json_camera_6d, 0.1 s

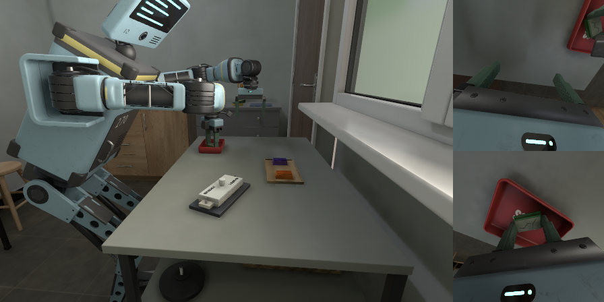R -64 -30 1054, 0 95 32, 61 25 -75, 49. L 112 -173 1102, 1 96 29, -98 -4 18, 110. Base. Camera 320, -2 -95 -31
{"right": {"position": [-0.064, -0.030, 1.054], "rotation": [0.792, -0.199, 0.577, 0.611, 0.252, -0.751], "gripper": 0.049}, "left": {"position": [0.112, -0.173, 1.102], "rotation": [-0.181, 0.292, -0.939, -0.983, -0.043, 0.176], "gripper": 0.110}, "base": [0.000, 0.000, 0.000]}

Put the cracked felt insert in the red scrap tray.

{"right": {"position": [-0.064, -0.029, 1.054], "rotation": [0.792, -0.198, 0.578, 0.611, 0.252, -0.751], "gripper": 0.059}, "left": {"position": [0.112, -0.173, 1.102], "rotation": [-0.181, 0.292, -0.939, -0.983, -0.043, 0.176], "gripper": 0.110}, "base": [0.000, 0.000, 0.000]}
